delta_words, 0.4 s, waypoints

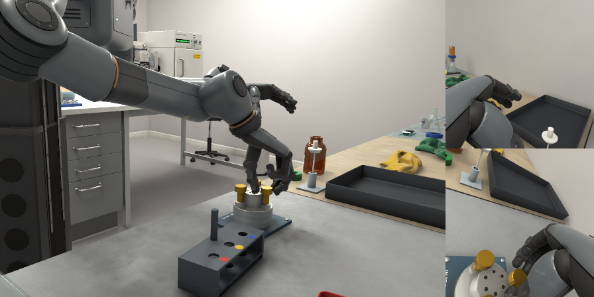R 100 244 762, -2 100 1, 97 1 26, 27, tips 17 25 124, 26 69 124, 6 68 124, -13 41 67. L 163 122 1129, 45 64 -63, -89 32 -31, 96, tips 17 13 122, 29 -106 123, 6 -107 125, -18 -107 121. Base. Camera 337, 1 21 98, 100 -4 0

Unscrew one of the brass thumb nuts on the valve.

R right 3 up 1 away 1 tipnear 1 cw 52 tipright 1 open 1t500500500i500499500m500500500r500500500 L right 0 B500500500
